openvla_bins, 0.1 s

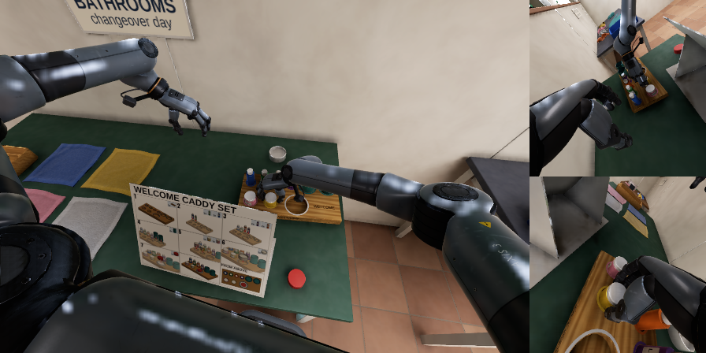R 23 81 796, -2 62 79, -96 -24 17, 45, tips 16 14 124, 26 76 125, 6 75 125, -14 43 56. L -237 -148 682, 0 62 78, -100 2 -2, 61, tips 17 -8 124, 27 -86 125, 6 -86 124, -13 -40 67. Base. Head 16 52. Camera 735, 0 -62 -79

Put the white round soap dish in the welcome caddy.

128 128 128 128 128 128 147 128 129 128 128 128 128 128 128 128 128 127 130 128 128 128 128 128 128 163 128 128 128 128 128 128 128 128 128 128 128 128 128 128 128 128 128
